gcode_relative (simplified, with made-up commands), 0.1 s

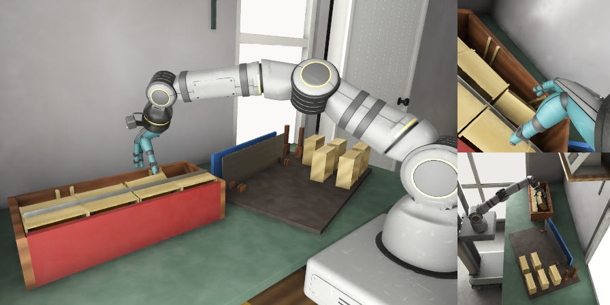R 599 288 160, -12 1 -99, 99 0 -12, 81, tips 13 -10 103, 20 89 104, 6 89 105. Base. Camera -87 580 428, 74 -60 -30, -63 -78 2

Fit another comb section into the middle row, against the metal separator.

G91 G1 X-9.8 Y-1.2 Z-0.3 A0.0 B0.8 C1.6 S80.6
